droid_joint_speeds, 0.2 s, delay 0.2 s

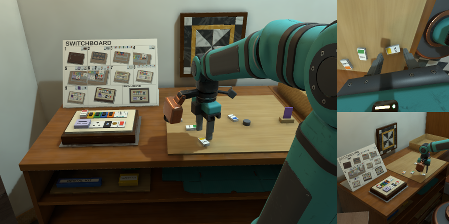R joints -19 -18 130 0 68 -101, 428 126 834, 0 0 -100, -87 -50 0, 55. Camera -379 145 1318, 88 11 -46, 12 -99 -1

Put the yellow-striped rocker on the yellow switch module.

[0.00, 0.01, 0.03, 0.00, -0.04, 0.00, 0.50]
